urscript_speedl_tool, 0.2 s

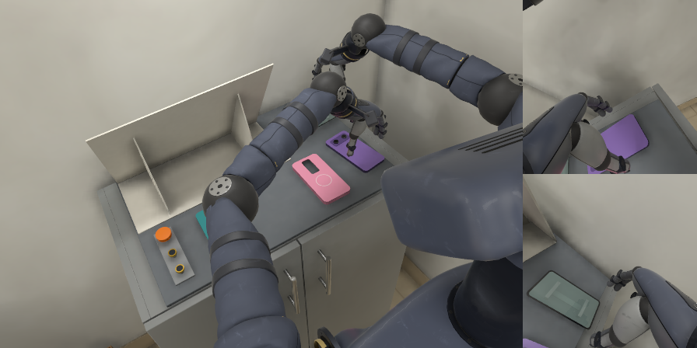R 111 631 895, 0 100 1, -56 -1 83, 81, tips 15 -1 125, 24 94 126, 6 95 125, -10 40 66, -21 39 60. L 172 667 714, 0 100 0, -81 0 -58, 82, tips 15 1 125, 24 -95 126, 6 -96 125, -10 -40 63, -21 -40 57. Base. Camera 739, -9 72 69, 99 12 0

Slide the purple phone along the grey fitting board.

speedl(in_tool([-0.118, -0.027, -0.076, 0.00, 0.00, 0.00]), a=5) # right
rq_move(41) # right
set_thumb([0.000, 0.000, 0.000]) # right
set_index([0.000, 0.000, 0.000]) # right
set_middle([0.000, 0.000, 0.000]) # right
set_ring([0.000, 0.000, 0.000]) # right
set_little([0.000, 0.000, 0.000]) # right
speedl(in_tool([-0.031, -0.018, 0.003, 0.00, 0.01, -0.01]), a=5) # left
rq_move(38) # left
set_thumb([0.000, 0.000, 0.000]) # left
set_index([0.000, 0.000, 0.000]) # left
set_middle([0.000, 0.000, 0.000]) # left
set_ring([0.000, 0.000, 0.000]) # left
set_little([0.000, 0.000, 0.000]) # left
set_base([0.000, 0.000, 0.00])
